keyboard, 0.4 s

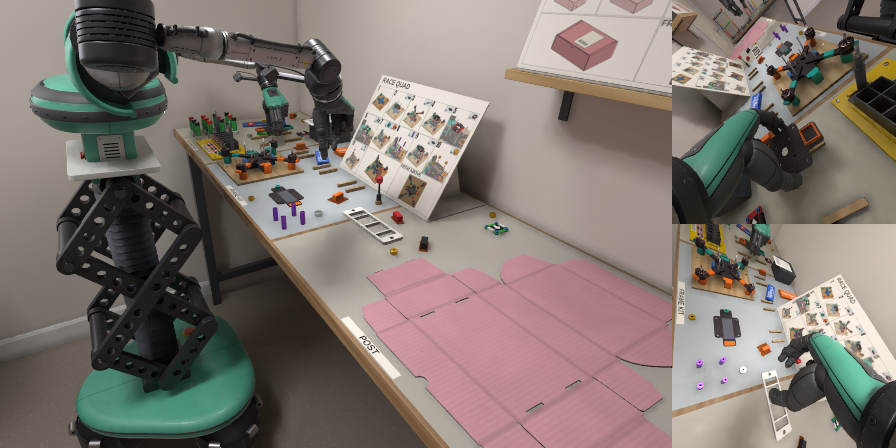R -21 308 933, 1 100 1, 20 -1 98, 44, tips 15 17 124, 23 76 126, 6 76 125, -10 40 66, -21 39 60. L -223 435 1540, 1 100 -2, -42 2 90, 71, tips 15 -4 124, 24 -90 125, 6 -90 125, -10 -43 56, -22 -42 51. Base. Camera 494, 0 47 88, 100 1 0

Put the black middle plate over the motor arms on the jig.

L> a5 r35 s56 i1 q23 x15
